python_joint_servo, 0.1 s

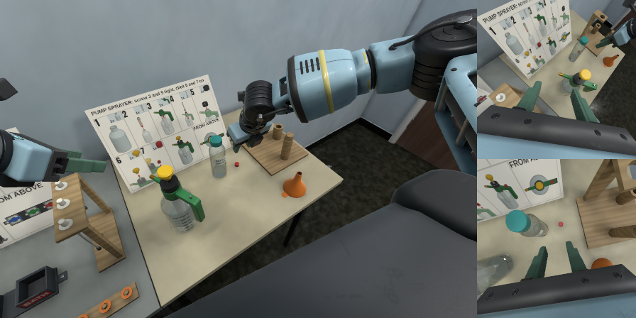R joints 124 41 -124 100 -102 53 57, 567 -234 937, 35 3 -93, 14 -99 2, 37. L joints 143 46 -124 117 94 -35 -157, 508 127 1089, 41 -48 -78, -74 -67 2, 58. Torso joints 466. Base. Head -24 47. Camera 147 -32 1384, 62 -28 -74, -41 -91 0
right.servo_j([2.162, 0.707, -2.165, 1.747, -1.781, 0.917, 0.993])
right.gripper.move(0.037)
left.servo_j([2.500, 0.800, -2.166, 2.051, 1.638, -0.618, -2.741])
left.gripper.move(0.058)
torso.move(0.466)
base.move(0.000, 0.000, 0.000)
head.move(-0.422, 0.829)

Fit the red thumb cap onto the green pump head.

right.servo_j([2.014, 0.726, -2.146, 1.586, -1.764, 0.723, 0.619])
left.servo_j([2.499, 0.809, -2.167, 2.049, 1.645, -0.623, -2.755])
head.move(-0.421, 0.829)
